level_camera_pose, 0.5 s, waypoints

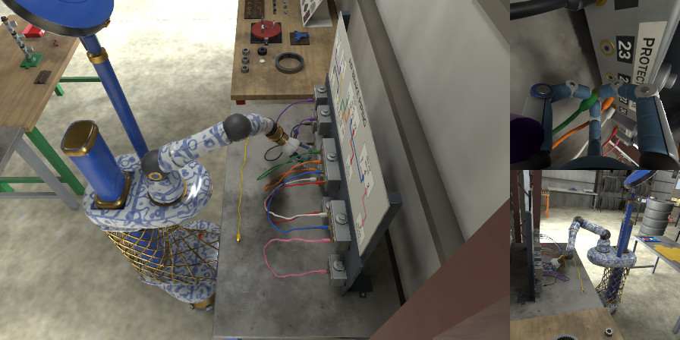R 201 1234 945, 71 64 -28, 33 -66 -67, 13, tips 0 -15 131, 13 6 132, -12 7 131. Base. Camera 1305, -2 81 59, 100 3 0
R550809486571564472533434433013t500500500i500500500m500500500 B500500500

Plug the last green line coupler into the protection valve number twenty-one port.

R551809486572564473534434433000t500504498i501500500m503494496
